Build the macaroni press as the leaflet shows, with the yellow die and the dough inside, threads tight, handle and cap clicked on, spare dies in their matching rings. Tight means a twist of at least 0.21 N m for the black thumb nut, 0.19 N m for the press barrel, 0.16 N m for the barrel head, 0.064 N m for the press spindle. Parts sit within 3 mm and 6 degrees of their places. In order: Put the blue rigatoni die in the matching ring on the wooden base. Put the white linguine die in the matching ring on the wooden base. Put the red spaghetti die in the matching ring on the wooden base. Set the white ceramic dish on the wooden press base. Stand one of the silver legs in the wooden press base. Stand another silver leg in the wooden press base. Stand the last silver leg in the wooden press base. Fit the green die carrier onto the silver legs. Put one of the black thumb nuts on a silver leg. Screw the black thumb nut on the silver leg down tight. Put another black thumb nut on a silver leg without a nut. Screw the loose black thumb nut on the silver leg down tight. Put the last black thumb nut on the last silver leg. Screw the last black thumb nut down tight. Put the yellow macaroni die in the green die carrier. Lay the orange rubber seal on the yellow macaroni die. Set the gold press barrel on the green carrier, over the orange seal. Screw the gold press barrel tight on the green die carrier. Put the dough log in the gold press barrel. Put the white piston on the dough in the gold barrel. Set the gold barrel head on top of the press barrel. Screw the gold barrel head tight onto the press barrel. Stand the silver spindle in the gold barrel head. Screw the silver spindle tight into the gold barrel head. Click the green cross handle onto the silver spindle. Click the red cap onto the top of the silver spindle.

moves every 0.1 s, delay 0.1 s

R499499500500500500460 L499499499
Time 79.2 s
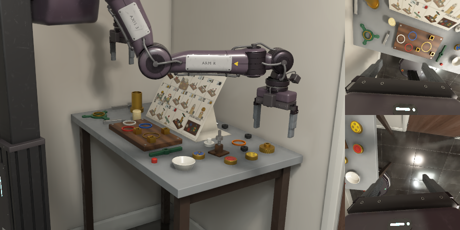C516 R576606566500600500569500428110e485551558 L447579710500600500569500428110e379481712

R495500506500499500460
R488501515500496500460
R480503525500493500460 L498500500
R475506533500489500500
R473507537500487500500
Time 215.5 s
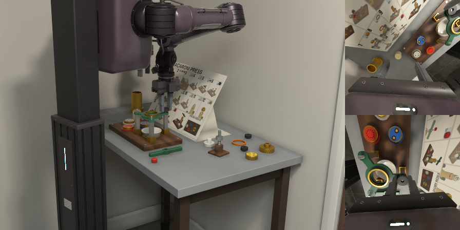C516 R494625688500600501584500554029e551528652 L469599740500600500463500407070e402506759

R500500499500530500500
R500500498500511500500e499496502
hold
hold
R500499499
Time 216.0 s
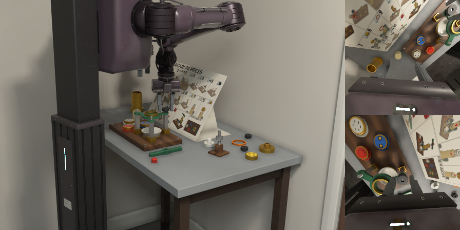C516 R494626688500600500598500520039e551527653 L469599740500600500463500407070e402506759

R500499499500496500500
R500499499500477500500
R500499499500457500500e496489504
R500499499500448500500
R500499499500446500500
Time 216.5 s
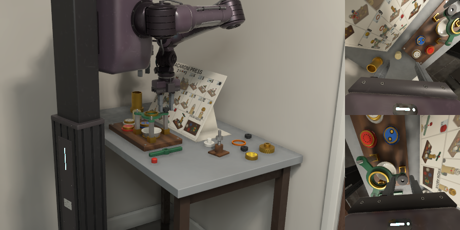C516 R494625688500600500580500560039e550524654 L469599740500600500463500407070e402507759

R500499499501446500500e494485505
R500500498500446499500
R500500499500446500500
R500499499500446500500e494485504
R500499499500446500500
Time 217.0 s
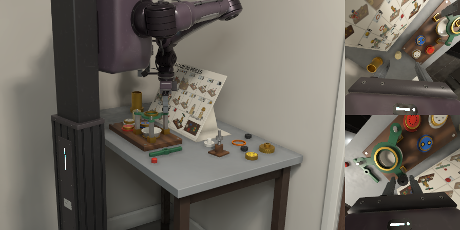C516 R494626688500600500491500600039e547517656 L468599740500600500463500407070e402506759

R499499498500446500500
R500499499501446500500e493485503
R500499499500446500500
R500499499500446500500e489484505
R500500499500446500500
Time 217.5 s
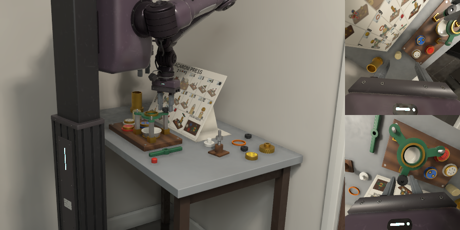C516 R494625688500600500410500544039e543508659 L469599740500600500463500407070e402506759

R500499498500446500500
R500499499500446500500e488485505
R500499499501446500500
R500500498500446500500
R500500498500446500500e484485505
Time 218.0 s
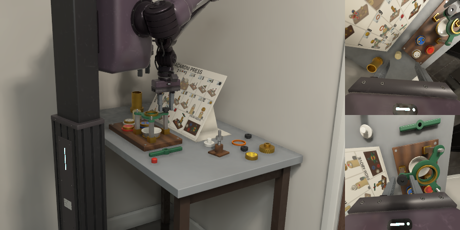C516 R494625688500600501416500445039e536500662 L468599740500600500463500407070e402506759

R500499499500446500500
R500499499500446500500e490493503
R500499499500446500500e497497501
R501499498500446500500e502501499
R500499498500450500500
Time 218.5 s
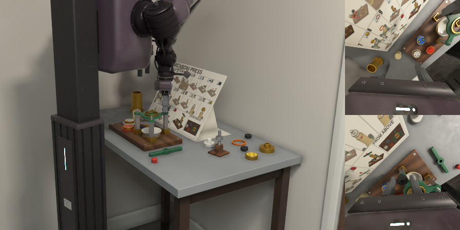C516 R494625688500600500504500400039e529494664 L468598740500600500463500407070e402506759

R500500499500469500500
hold
hold
R499499499500500500462
hold
hold
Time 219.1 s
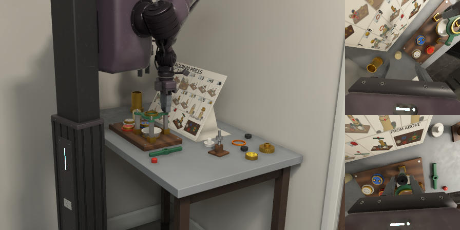C516 R494625688500600500540500409039e528493664 L469599740500600500463500407070e402506759

hold
hold
hold
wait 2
R500500498501523500500
R500500498501546500500
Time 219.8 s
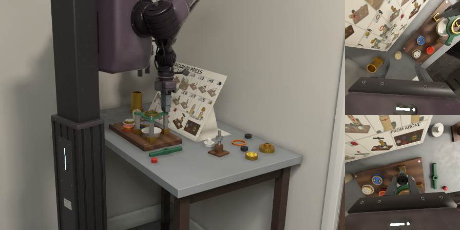C516 R494625688500600500540500408029e528493664 L469599740500600500463500407070e402506759

R501500498500553501500
R501500499500553501500
R500500498500554500500
R500500498500554500500
R500500498500554500500
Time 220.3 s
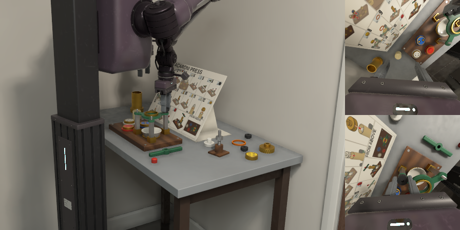C516 R494625688500600500449500414029e537501661 L469599740500600500463500407070e402506759

R500500498500555500500e510515496
R500500498500554500500
R500500498500554500500
R500500498500554500500
R500500499499554500500e507514497
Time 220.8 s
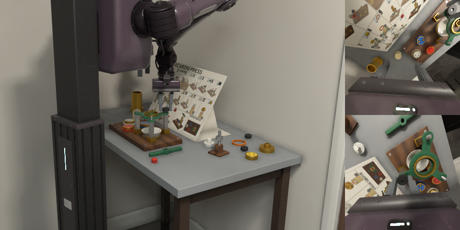C516 R494625688500600501400500499029e544509658 L468599740500600500463500407070e402506759

R500500499499554500500
R500500498500554500500
R500500498500554500500
R500500498500554500500e506513496
R500500498500554500500
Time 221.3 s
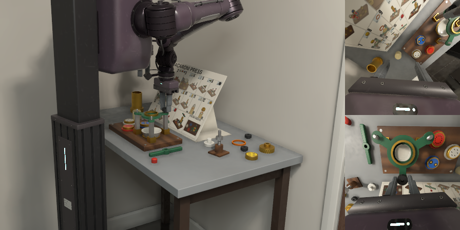C516 R494625688500600501447499585029e548518655 L468599740500600500463500407070e402507759

R500500498500554500500
R500500498500554500500e503513497
R500500499499554501500
R500500499499554501500
R500500498500554500500e502512497
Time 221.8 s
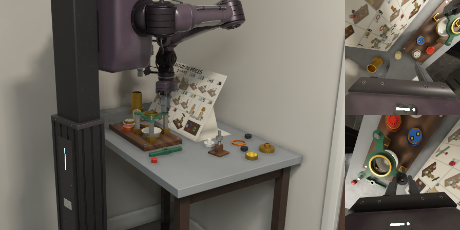C516 R494625688500600501546499589029e551525653 L469598740500600500463500407070e402506759

R499500498500554500500e500501501
R500500498500551500510e500498501
R500500498500532500509
hold
hold
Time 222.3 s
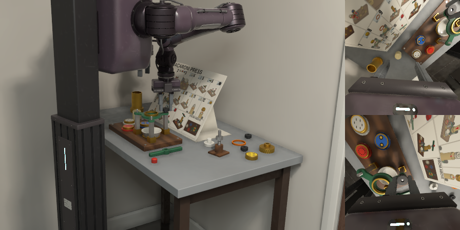C516 R494625688500600500598500521029e551528653 L468599740500600500463500407070e402506759

hold
hold
R499499500500496500500
R499499500500477500500
R500499499500457500500e498488503
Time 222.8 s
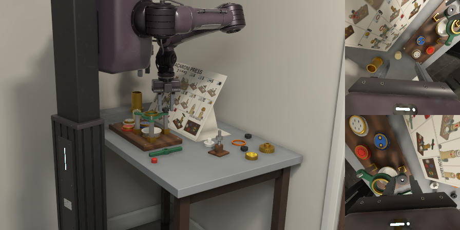C516 R494625688500600500597500522038e551528653 L469599740500600500463500407070e402506759

R500500498500448500500
R500500498500446500500
R500500499500446500500e496486504
R500499499501446500500
R500499499501446500500
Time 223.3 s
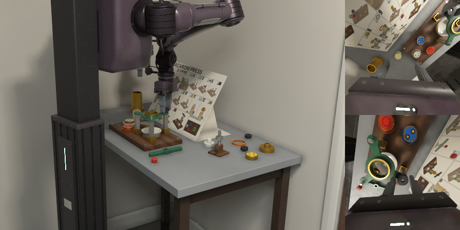C516 R494626688500600500540500591038e549521655 L469599740500600500463500407070e402506759

R500499498500446500500e493485505
R500499499500446499500
R500499499500447499500
R499500498500446500500e493485504
R500500499500446500500
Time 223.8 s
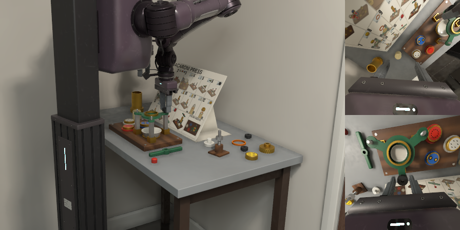C516 R494625688501600500443500582038e546513658 L468599740500600500463500407070e402506759

R501499499500446500500
R500499499500446500500e491485504
R500499498500446500500
R500499498500446500500
R500499499500446500500e487484505
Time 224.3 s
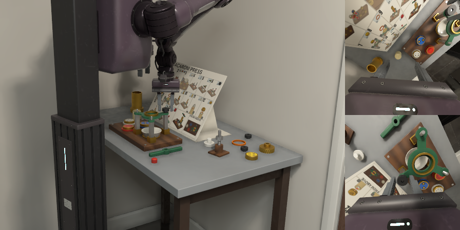C516 R494625688500600500400500493038e540505660 L469599740500600500463500407070e402506759

R500500499500446500500
R500500499500446500500
R500499499500446500500
R500499499500446500500e483485505
R500500498500446500500e489490503
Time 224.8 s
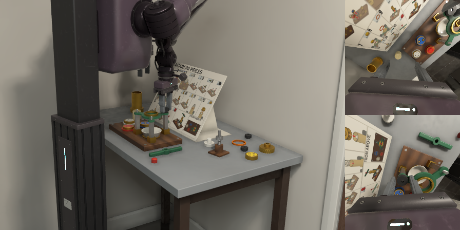C516 R494625688500600500454500411038e533497663 L468599740500600500463500407070e402506759

R500499498500446500500e495496501
R500499499500450500500e503502499
R500500499500469500500
hold
hold
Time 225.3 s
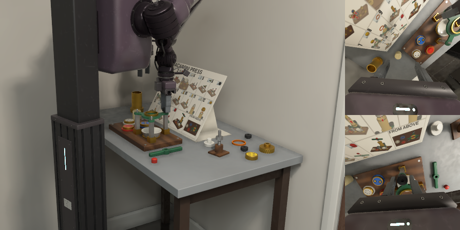C516 R494625688500600500539500408038e530495664 L469599740500600500463500407070e402506759

R500499499500500500462
hold
hold
hold
hold
hold
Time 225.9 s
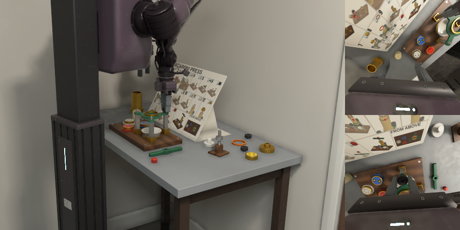C516 R494625688500600500541500409028e530494664 L469599740500600500463500407070e402506759

hold
hold
R500500498501523500500
R500500498501546500500
R500500498500554500500
R500500499500554500500
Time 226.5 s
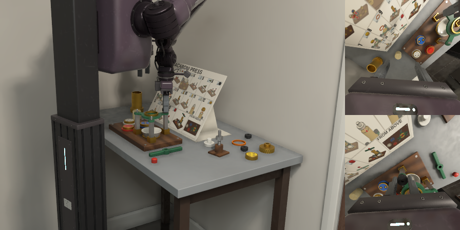C516 R494625688500600500497500400028e533497663 L468599740500600500463500407070e402506759

R500500499501554500500
R500500499501554500500
R500500499501554500500
R500500499501554500500
R500500499500554500500e509514496
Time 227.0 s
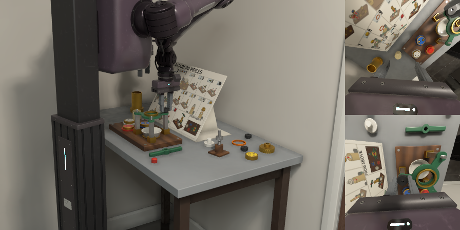C516 R494625688500600500413500450028e541506660 L468599740500600500463500407070e402506759

R500500499500554500500
R500500499501554500500
R500500499501554500500
R500500499500554500500e508514495
R500500498500554500500
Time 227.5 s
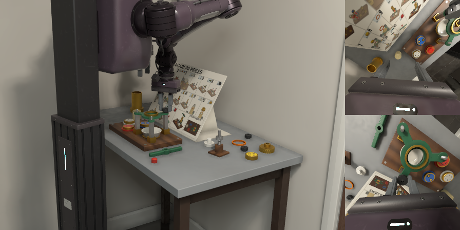C516 R494626688500600501412500548028e547515657 L469599740500600500463500407070e402506759

R500500498500554500500
R500500498500554500500e506513495
R500500498500554500500
R500500498500554500500
R500500498500554500500e503514497
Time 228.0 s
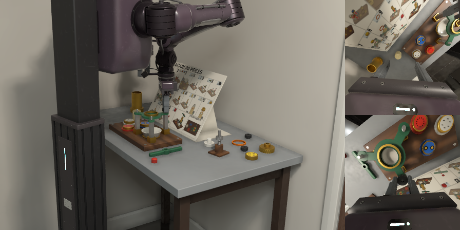C516 R494626688500600501496499600028e550523654 L468599740500600500463500407070e402506759

R500500499500554500500
R500500499500554501500
R500500498500554501500e501504498
R500500498500554500500e499496502
R500500499500550500510
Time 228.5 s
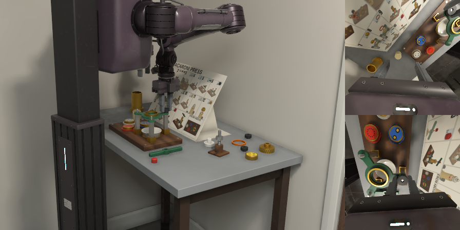C516 R494626688500600500583500555028e551529652 L469599740500600500463500407070e402506759

R500500499500531500500
R500500498500511500500
hold
R500500499500496500500
R499499499500477500500
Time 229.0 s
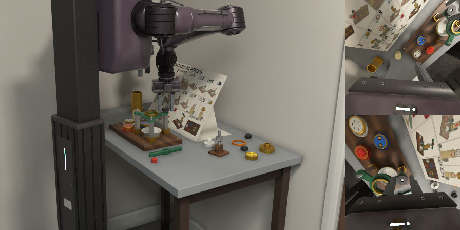C516 R494626688500600500598500521038e552530652 L469599740500600500463500407070e402506759

R499499499501457500500e498488504
R500499499501448500500
R500499499500446500500
R500500499500446500500e494486506
R500500499500446499500
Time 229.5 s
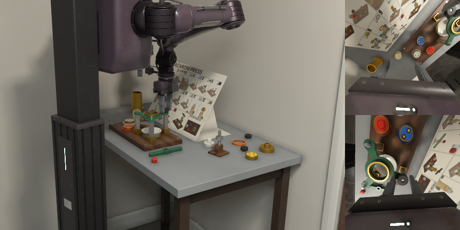C516 R494626688500600500550500587038e550525654 L469599740500600500463500407070e402506759

R500499499500446500500
R500499499500446500500
R500499498500446500500e493484505
R500499498500446500500
R500499499500446500500
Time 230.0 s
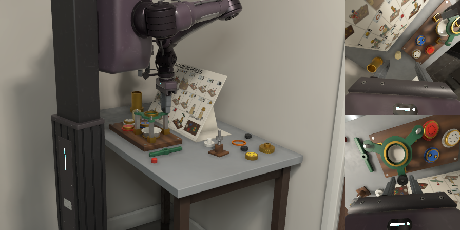C516 R494626688500600500451500587038e547516657 L469599740500600500463500407070e402507759

R499500499500446500500e493485505
R500500499501446500500
R500499498500446500500
R500499498500446500500e489484505
R500499499500446500500
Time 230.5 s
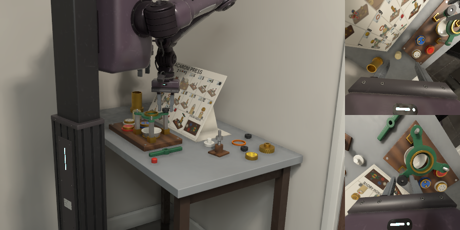C516 R494626688500600500400500504038e543508659 L469599740500600500463500407070e402506759

R500499499500446500500
R500500499500447500500
R501500499501447500500e486485505
R500499498500446500500
R500499498500446500500
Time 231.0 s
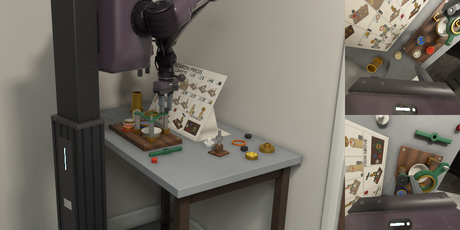C516 R494626688500600501445501417038e536500662 L469599740500600500463500407070e402506759

R500500499500446500500
R500499499500446500500e493494502
R500499499500450500500
R500499499500469500500
R500500498500489500500
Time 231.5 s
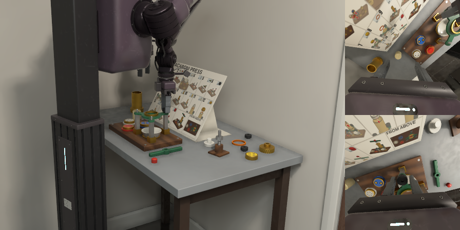C516 R494626688500600500537500407038e529494664 L469599740500600500463500407070e402506759

hold
R500500499500500500462
R500499499
hold
hold
hold
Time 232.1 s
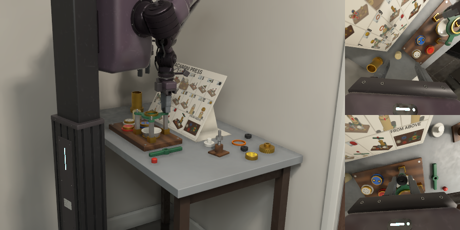C516 R494626688500600500541500409028e528493664 L469599740500600500463500407070e402506759

hold
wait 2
R500500499501522500500
R500500499501543500500
R500500499500550500500
R500500499500551501500
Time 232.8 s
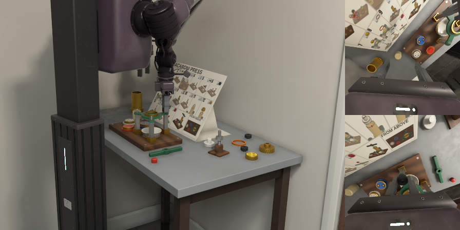C516 R494626688501600500510500400027e531496663 L468599740500600500463500407070e402506759

R500500498501551500500
R500500498501550500500
R500500499500550500500
R500500499500551500500
R500500499501551500500e510513495
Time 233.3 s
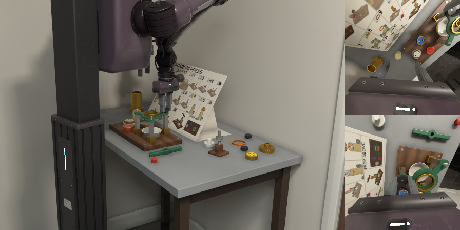C516 R494626688500600500424500435027e540504661 L468599740500600500463500407070e402506759

R500500498501551500500
R500500499500551500500
R500500499500550500500
R500500498500550500500e507513496
R500500498500551500500
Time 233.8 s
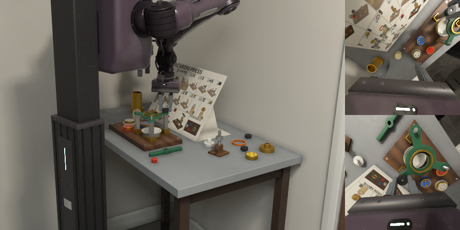C516 R494626688500600500403500525027e545513658 L469599740500600500463500407070e402506759

R500500498500551500500
R500500498500550500500
R500500498500550500500e505512496
R500500498500551500500
R500500499500551500500
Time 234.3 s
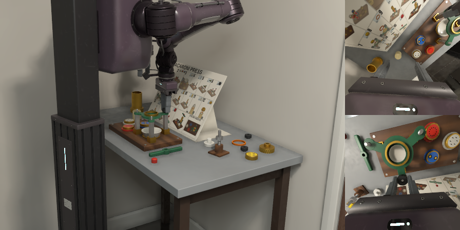C516 R494626688500600501465499594027e549520655 L469599740500600500463500407070e402506759

R500500499499551500500
R500500498500551500500e502512498
R500500498500551500500
R500500498500551500500
R500500498500547500500e502510497
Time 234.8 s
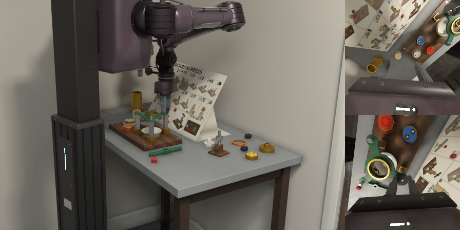C516 R494626688500600501557499582027e551527653 L469599740500600500463500407070e402506759

R499500498500530500500
R499500498500512500500
hold
hold
R499500498500502500511
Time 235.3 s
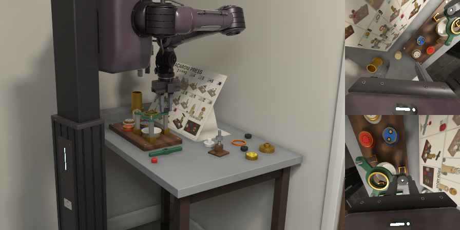C516 R494626688501600500587499549027e551530652 L469599740500600500463500407070e402506759

hold
hold
hold
hold
hold
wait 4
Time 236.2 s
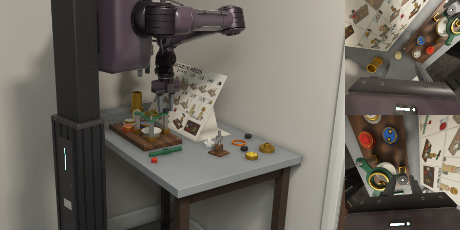C516 R494626688501600500588499548038e551530652 L468599740500600500463500407070e402506759

hold
hold
R500486499501500500510e500482500 L499507508500497500500e501500500
R501471499e500467499 L498515520500493500500e497508502
R501458499500502500500e498453496 L497521529500488500500e495515504
R502451499499504501500e496445491 L495525534500484500500e496515503
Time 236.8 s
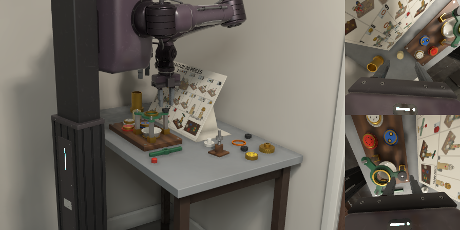C516 R494618688501600501588499548040e551523652 L468603746500600500470500404070e401508759

R504447499500505501500e497449484 L495527536501482499500e498513502
R506447499500505500500e496453479 L496526535501482499500
R510448498500506500500e497460475 L497522529501486500500
R513448498499507500500e497463471 L498517522501491500500
R517449499499507500500e495466470 L500509512
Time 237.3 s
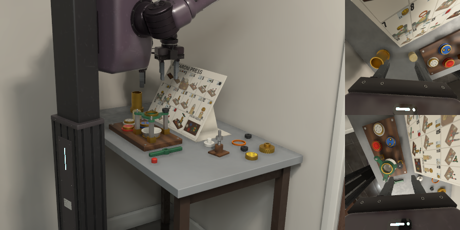C516 R498589688500600501592499538048e549496643 L466617764500600500500500400070e399515760

R520452499500507500500e493467467 L499502503500499500500
R525455499500508500500e492471466
R530458499500508500500e490475468
R536463500500509500500e491480472
R541470501500509500500e490483477
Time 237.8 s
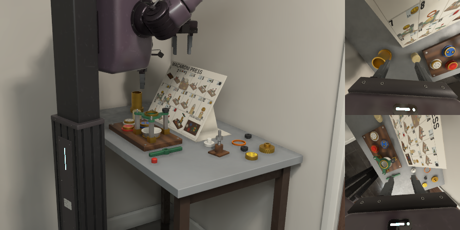C516 R511564689500600501597499524048e546479624 L465619766500600500502500400070e400516761

R547480501500509500500e491488482
R550489500500509500500e496495489
R550499500500509500500
R550509500500509499500
R548519500500509499500
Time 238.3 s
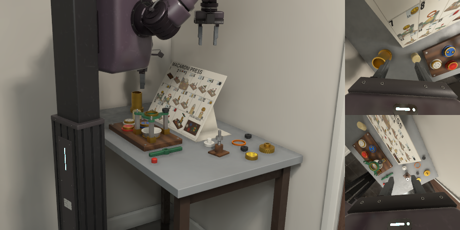C516 R537558690499600501600501507048e544475614 L466619766500600500502500400070e400516761

R545525501500510499500
R541531500500510499500
R537535500500509499500
R533539500500509500500
R529542500500509500500e516528512
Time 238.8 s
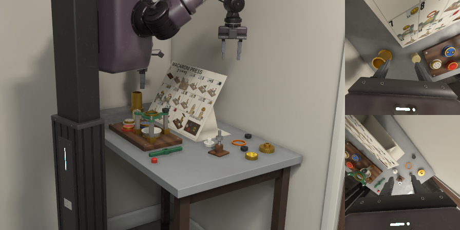C516 R561574691500600500599500489048e550483617 L466619766500600500502500400070e400516761

R526545500500509499500e518534511
R523546501501508499500e518538510
R521548500501508499500e515538510
R518548500501508500500e512538510
R514549500501508500500e509537512
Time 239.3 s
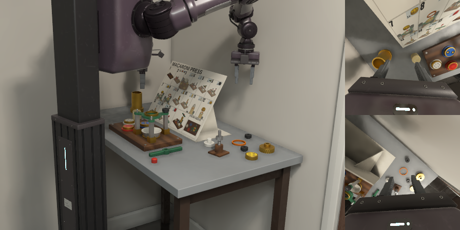C516 R575599692500600500596500473048e559501622 L466619766500600500502500400070e399516761

R512550499500507499500e507538512
R510551500500506499500
R507551500501506500500
R505552500501506500500
R504550500500505499500
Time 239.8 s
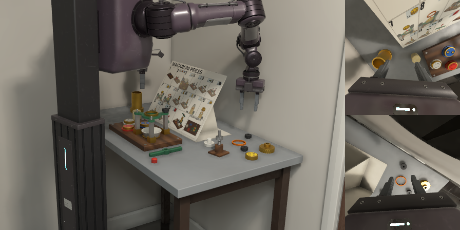C516 R581627692500600500592501461048e562520628 L466619766500600500502500400070e399516761

R502542500500503499500
R500531500501502500500
R499519499
R499510499
R499504499
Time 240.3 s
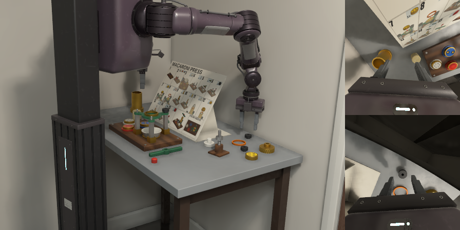C516 R582646692500600500590500457048e561533633 L466619766500600500502500400070e399516761

hold
hold
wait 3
R499498499 L500498498
hold
L500499499
